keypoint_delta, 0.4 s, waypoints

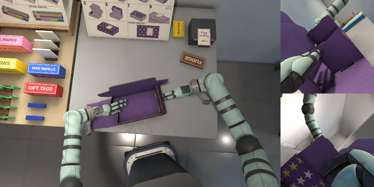R 125 892 151, -56 82 -13, -80 -58 -17, 26, tips 13 20 104, 18 58 105, 4 58 105. L -128 971 101, 46 88 9, -78 45 -43, 21, tips 38 -89 63, 23 -120 81, 3 -126 89. Base. Camera 1745, 0 98 19, 100 0 0

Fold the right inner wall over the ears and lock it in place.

R479495497503503500496497499t500500500m500501500 L501502503497502486504500491t502503503i500500500m500497496 B500500500
